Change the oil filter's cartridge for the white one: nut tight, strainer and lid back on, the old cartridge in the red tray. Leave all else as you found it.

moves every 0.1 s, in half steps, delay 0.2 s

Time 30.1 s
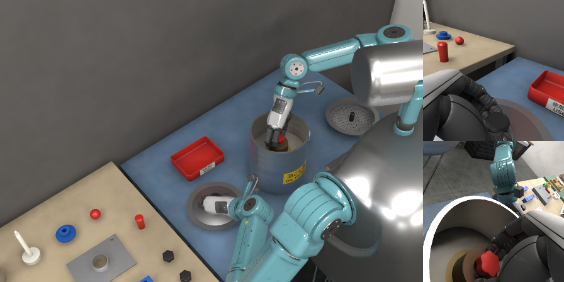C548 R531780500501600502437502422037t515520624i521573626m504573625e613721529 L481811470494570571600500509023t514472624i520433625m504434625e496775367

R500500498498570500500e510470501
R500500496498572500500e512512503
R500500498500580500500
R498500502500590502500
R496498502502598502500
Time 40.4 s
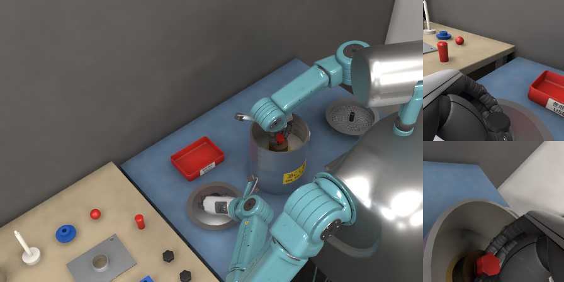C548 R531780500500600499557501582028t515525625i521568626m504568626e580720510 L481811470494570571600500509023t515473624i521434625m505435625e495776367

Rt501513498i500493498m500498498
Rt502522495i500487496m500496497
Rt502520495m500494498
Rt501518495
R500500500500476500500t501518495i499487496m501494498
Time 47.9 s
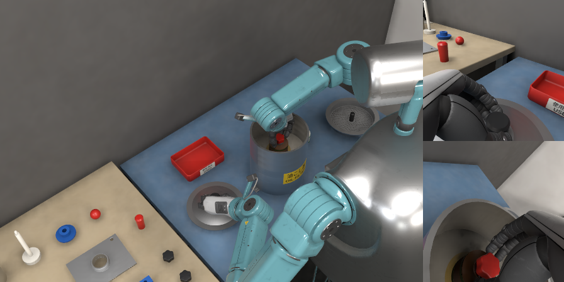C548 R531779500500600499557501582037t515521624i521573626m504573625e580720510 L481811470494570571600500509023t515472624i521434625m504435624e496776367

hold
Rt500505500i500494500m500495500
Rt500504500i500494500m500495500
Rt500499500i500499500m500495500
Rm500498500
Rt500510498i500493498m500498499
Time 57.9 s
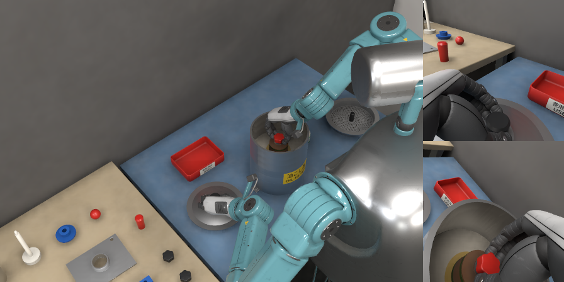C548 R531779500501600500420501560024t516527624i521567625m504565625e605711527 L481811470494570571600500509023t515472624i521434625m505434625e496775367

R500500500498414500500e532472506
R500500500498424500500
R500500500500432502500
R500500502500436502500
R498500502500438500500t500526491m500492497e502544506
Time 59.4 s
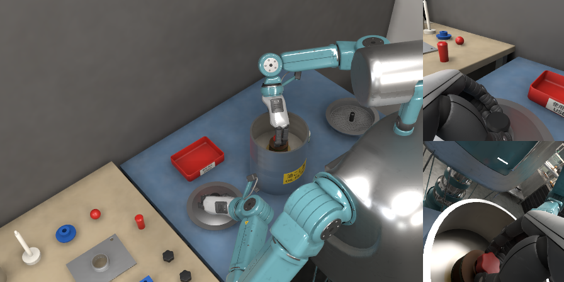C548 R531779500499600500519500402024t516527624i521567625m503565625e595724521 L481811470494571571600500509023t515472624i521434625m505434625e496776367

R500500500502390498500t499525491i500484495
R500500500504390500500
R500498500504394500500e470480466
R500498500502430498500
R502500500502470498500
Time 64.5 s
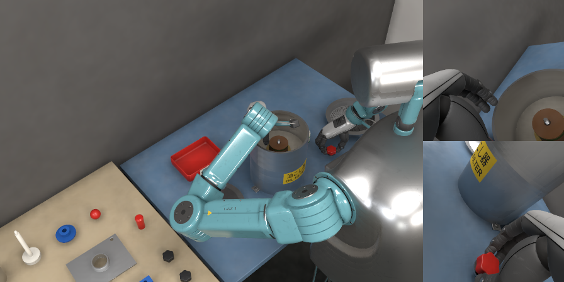C548 R576814515500600499400500500024t515527624i521567625m504565625e662730526 L519761493511598514514513402068t515495625i521412626m504412625e472749414

R500510500 L540520525489532513500
L536544523491528511500
L529566518491524507500
L515574509496514504500
L504568502
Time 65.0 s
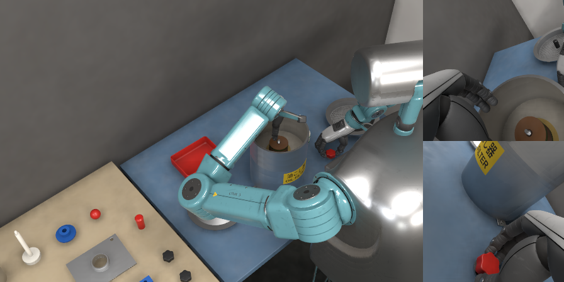C548 R576818515500600499400500500024t515527624i521567625m504565625e661732526 L529766499502600502483502401068t515495625i521412626m504412625e477747426

L500560498
L500552500
L500540500
L500530500
L500516500
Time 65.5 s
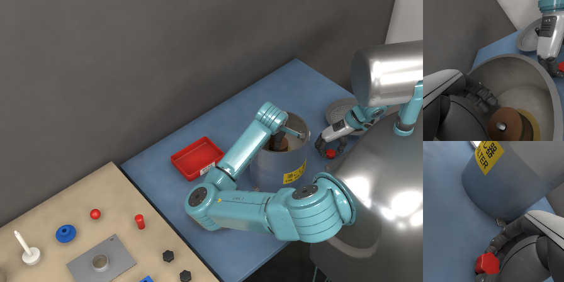C548 R576818515500600499400500500024t515527624i521567625m504565625e661732526 L531783500500600500477500403068t515495625i521412626m504412625e480755423

hold
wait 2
Rt500508498i500495499m500498499 Lt500496500i500505500m500505500
Rt499500500i500499500m500499500
Rt500499500i500501500m500501500 Lt500496500m500505500
Rt500499500i500502500m500502500 Lt500496500i500505500m500505500
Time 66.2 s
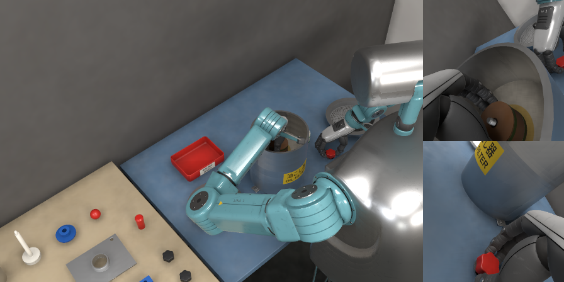C548 R576818515500600499400500500025t515527624i521567625m504565625e662732526 L531787500500600500477500403067t515494625i521412626m504413625e480756422

Rt501499500i500503500m500503500 Lt500496500i500505500m500505500
Rt500498500i500503500m500503500 Lt500496500i500505500m500505500
Rt500492500i500508500m500509500 Lt500496500i500505500m500505500
Rt500487500i500513500m500514500 Lt500501500i499500500m500505500
Rt500483500i500517500m500517500 Lt500499500i500501500m500501500
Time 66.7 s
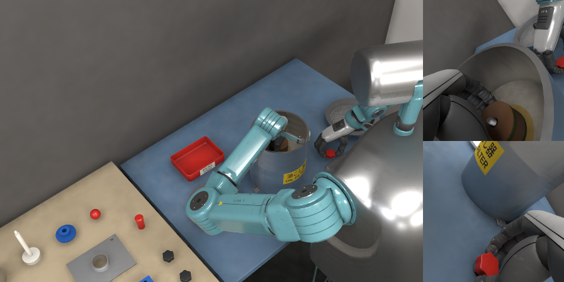C548 R576818515500600499400500500030t515524625i521571625m504569626e662732526 L531787500500600500477500403053t515489625i521420626m504421625e480756422

Rt500486500i500513500m500514500 Lt501491499i500505499m500501499
Ri500506500 Lt501481498i500511499m500503499
Lt501477497i499514498m500506499
Lt501479497m500507499
Lt502478496i499516497m500509498
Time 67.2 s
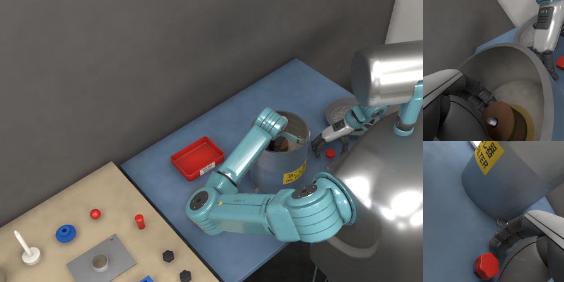C548 R576818515500600499400500500068t515506625i521589625m504588626e662732526 L531787500500600500477500403051t515488624i521421625m504422625e480756422

R500494500 L500494500e496490504
R500484500 L500484500
R500470500 L500468500t501478496
R500458500 L500454500
R496442506500502500500 L500440500
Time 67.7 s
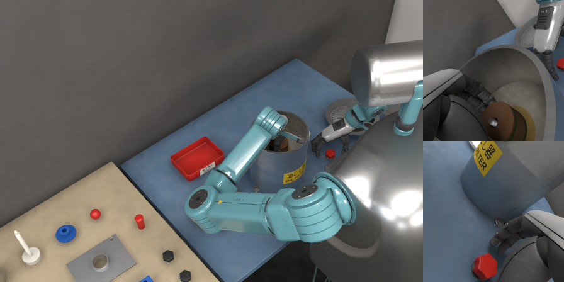C548 R576817515500600499400500500069t515504625i521589625m504589626e662731526 L531785500500600500477500403049t515487624i521422625m504423625e480755422

R485424513500506500500 L500434500
R466430532500512500500 L494426502
R444460554500520500500e457482519 L482416505500498500500
R431488567498524500500e434492523 L455422511
R431504567500524500500 L427446517498496500500
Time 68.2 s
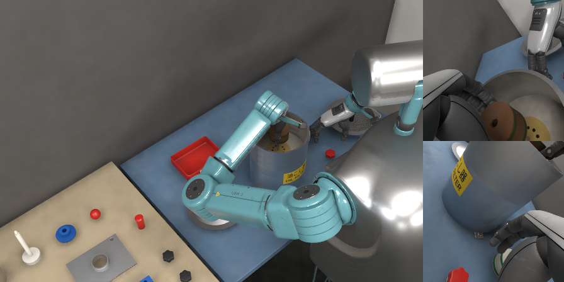C548 R573801518500600500400500505069t515504625i521589625m504589626e663724526 L531770500500600500477500403049t515487624i521422625m504423625e478748427

R442510556500522500500 L406476519498492500500
R457510539500516500500 L400500521500492500500
R474506524502510500500 L402524521502492500500
L408544519500492500500
L414560518500492502500
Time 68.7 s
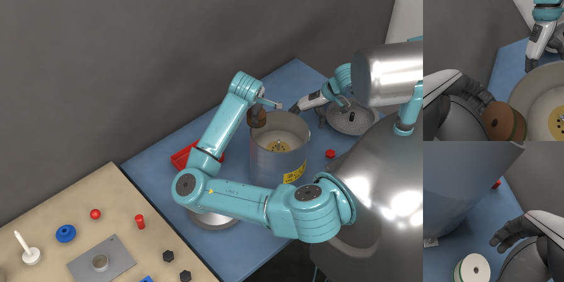C548 R558801534500600498403501524069t515504625i521589625m504589626e648725531 L512759504500600500482500402049t515487624i521422625m504423625e473740424

L423568516500492502500
R500500500 L427576517500492500500
L431578515502492500500
L433580515502494502500
L433578515500494502500
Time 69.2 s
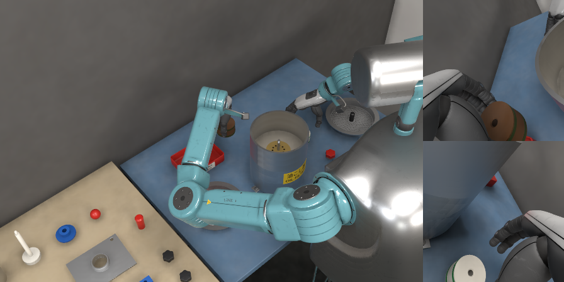C548 R556801535500600499403501526069t515504625i521589625m504589626e647725531 L490774509501600499489499401049t515487624i521422625m504423625e471745418

L437576514500492500500
L441568514
L451556511502494500500
L465540508
L480524505500498502500
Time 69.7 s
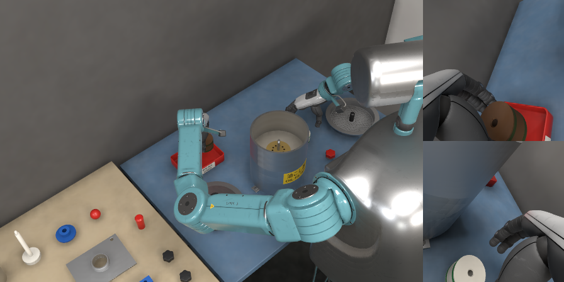C548 R556801535500600499403501526069t515504625i521589625m504589626e647725531 L472795513501600500495500400049t515487624i521422625m504423625e474750418

L492510501
hold
hold
hold
L500514504
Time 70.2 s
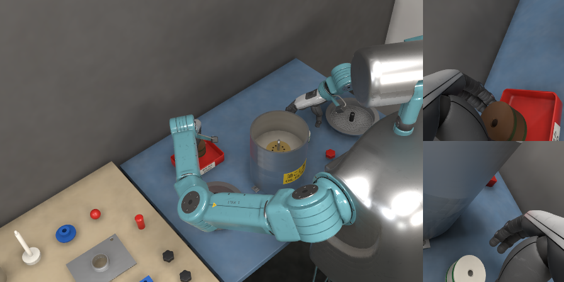C548 R556801535500600499403501526069t515504625i521589625m504589626e647725531 L467801514500600500497500400049t515487624i521422625m504423625e476751420

L498532506
L497550508
L495558508
L498552506
L498538502
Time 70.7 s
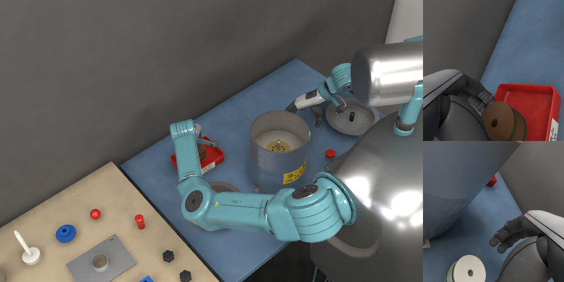C548 R556801535500600499403501526069t515504625i521589625m504589626e647725531 L467808516500600500497500400049t515487624i521422625m504423625e478753422

L500526500
L500516498
L500508500
hold
hold
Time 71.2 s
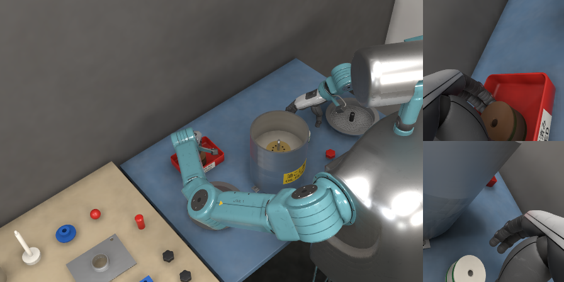C548 R556801535500600499403500526069t515504625i521589625m504589626e647725531 L466816516500600500497500400049t515487624i521422625m504424625e481756424

hold
R496518502
R494536504 Lt500478497
R494552504
R498556502
R500552500
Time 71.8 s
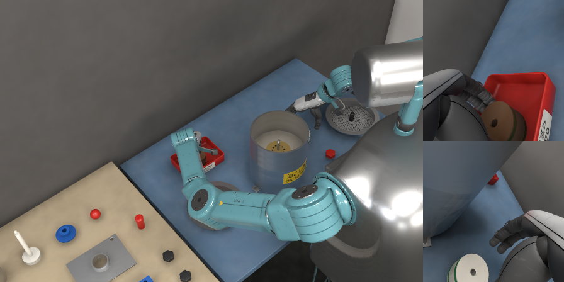C548 R556805535500600499403501526069t515504625i521589625m504589626e645728531 L466816516500600500497500400049t515487624i521422625m504424625e481756424

R500540500
R498522502
R498508500
hold
hold
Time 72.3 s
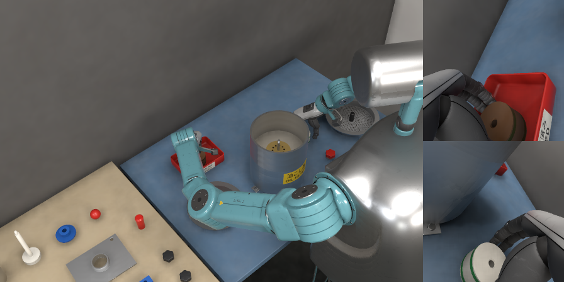C548 R555816536500600499403501526069t515504625i521589625m504589626e643734530 L466816516500600500497500400049t514487624i521423625m504424625e481756424

Lt502477496i500514498
L500500500500500500500
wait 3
Rt501503500i500496500m500496500 Lt502486499i499509499m500505499
Rt501504500i500495500m500495500 Lt500498500i500502500m500501500
Ri500495500 Lt500501500i500499500m500499500
Rt500504500i500495500m500495500 Lt500501500i500498500m500498500
Rt500504500i500495500m500495500 Lt500501500i500498500m500498500
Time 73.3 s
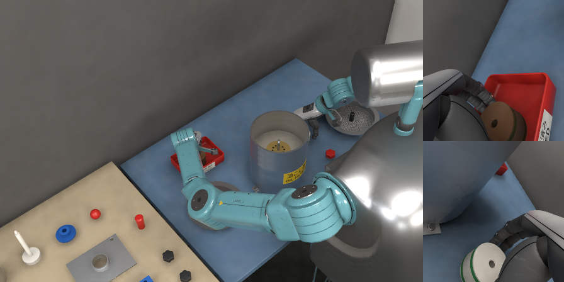C548 R555816535500600499403500526065t515506625i521586625m504586626e643734530 L466816516500600500497500400050t514488624i521422625m504423625e481756424

Ri500495500m500495500 Lt500502500i500497500m500497500
Rt500504500i500495500m500494500 Lt500506500i500494500m500492500
Rt500504500i500499500m500494500 Lt501504500m500490500
Rt500499500m500494500 Lt501502500m500491500
Rt500502500i500498500m500499500 Lm500494500
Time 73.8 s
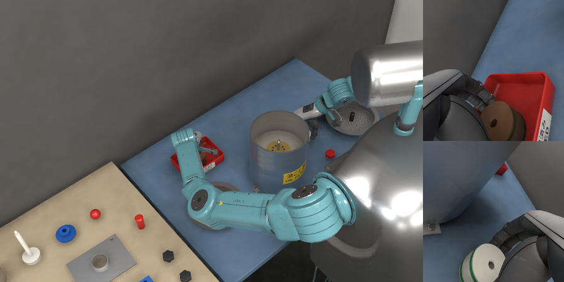C548 R555816535500600499403501526054t515510625i521579625m504579626e643734530 L466816516500600500497500400058t514491624i521418625m504419625e481756424

Rt500511499i500492499m501497499
Rt501520497i500488498m501495498
R500496500t501523497i499487498m501493498 L500498500m501500500
R500482500m500493498 L500490498m500502500
R500462500t501523497i499485498m500491498 L500476498m500503500
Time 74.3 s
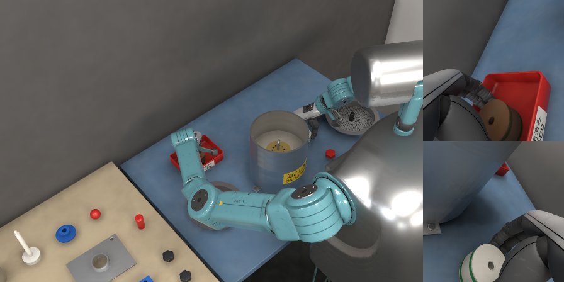C548 R555816535500600499403501526050t515512624i522578625m504576626e643734530 L466816516500600500497500400066t515493624i521414625m504410625e481756424

R500436500 L500460498
R498414498500498500500 L500446494500496498500
R496396494 L503430486504490496500m500501500
R495388492498496500500e516440505 L506428474507482492500
R493384489498496500500e508434505 L509448463511474489500
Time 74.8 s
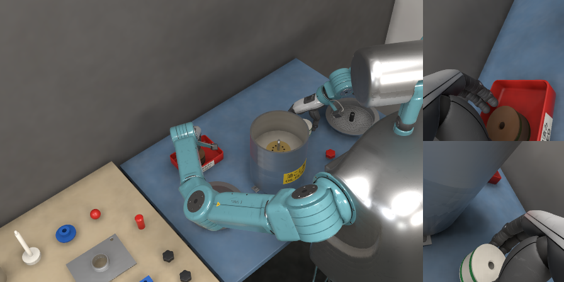C548 R555804535500600499403500525049t515512625i521577626m504576626e646728531 L466808516500600500498500400065t515493624i521414625m504413625e479754422

R491386485500496500500 L509474457513468487500
R487388481500494500500 L509490455513466487500
R480394470500494500500 L509496455513466487500
R467408452500494500500 L511502455513466487500
R455428433500494500500e450460502 L511504455515466487500
